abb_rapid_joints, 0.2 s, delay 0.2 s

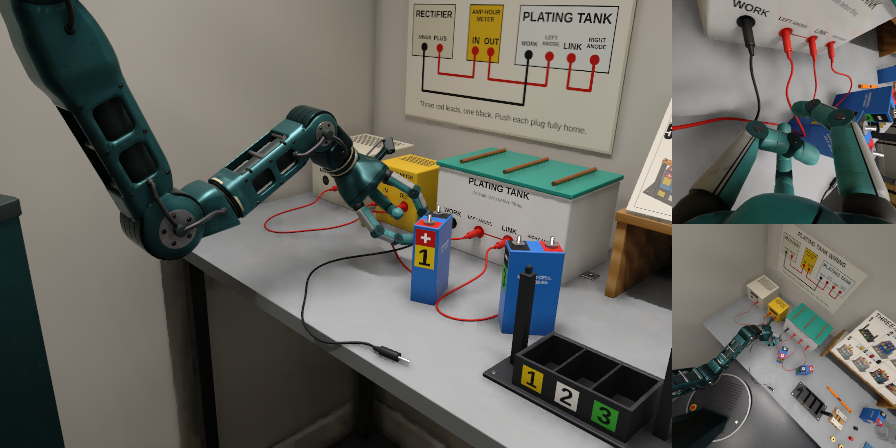R joints 26 14 103 3 -71 105, 506 -295 74, 16 -73 -67, -86 -44 27, 30, tips 0 29 107, 17 10 152, -17 10 153. Torso joints 627. Base. Camera -404 -572 437, 85 39 -35, 42 -91 0
MoveAbsJ [25.8,13.9,103.3,2.7,-70.6,104.5], vmax, fine, tool0;
g_MoveTo 29.5;
Set_thumb [0.0,29.2,106.9];
Set_index [17.2,9.9,152.1];
Set_middle [-17.4,10.0,152.7];
Set_torso [627.2];
Set_base [0.0,0.0,0.0];

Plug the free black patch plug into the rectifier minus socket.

MoveAbsJ [25.2,6.1,110.4,-2.1,-83.1,70.0], vmax, fine, tool0;
Set_thumb [0.0,29.1,107.0];
Set_index [17.7,9.6,151.7];
Set_middle [-17.2,10.1,152.7];
